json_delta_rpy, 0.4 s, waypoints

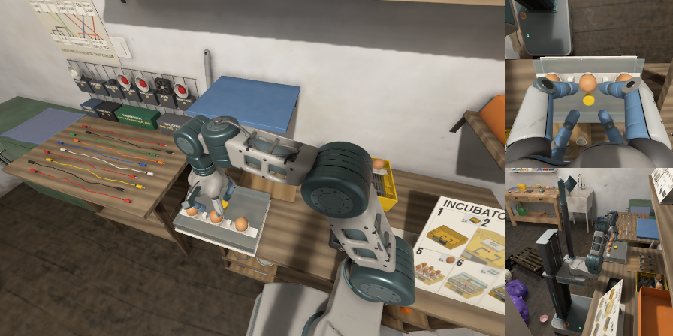R 292 403 1021, 0 0 -100, 71 71 0, 58, tips 0 -38 157, 39 0 157, 0 38 157, -38 0 157. Base. Head 18 48. Camera 15 188 1548, 64 21 -74, 31 -95 0

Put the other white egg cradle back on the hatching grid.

{"arm": {"position": {"x": -12.7, "y": -2.1, "z": -15.1}, "rotation": {"roll": 0.0, "pitch": 0.5, "yaw": 0.2}, "thumb": {"thumb_x": 0.0, "thumb_y": -0.3, "thumb_z": -0.6}, "index": {"index_x": -0.6, "index_y": 0.0, "index_z": -0.5}, "middle": {"middle_x": 0.0, "middle_y": 0.3, "middle_z": -0.4}, "ring": {"ring_x": -0.4, "ring_y": 0.0, "ring_z": 0.0}}, "base": {"forward": 0.2, "left": 0.0, "turn_left": 0.0}, "head": {"pan": -0.2, "tilt": -0.1}}
